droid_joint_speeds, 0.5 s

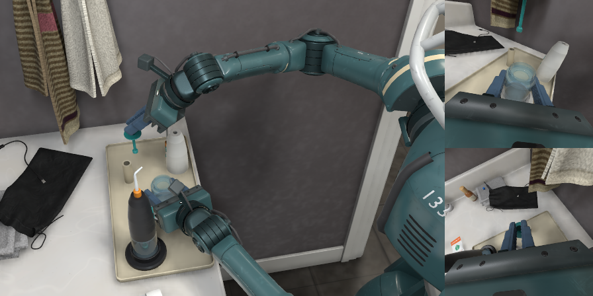R joints 58 54 -52 103 43 -71 -136, 604 -302 198, 71 -3 -70, -4 -100 1, 11. L joints 36 -14 -51 57 -149 19 -13, 548 -252 57, 56 -78 -30, -81 -58 -1, 51. Torso joints 408. Base. Camera 402 564 1012, 1 -70 -71, -100 -3 1

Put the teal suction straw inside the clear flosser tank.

[-0.16, 0.11, -0.04, 0.48, -0.07, -0.04, 0.17, 1.00, 0.00, 0.00, 0.00, 0.00, 0.00, 0.00, 0.00, 0.59, 0.000, 0.000, 0.000, 0.000]
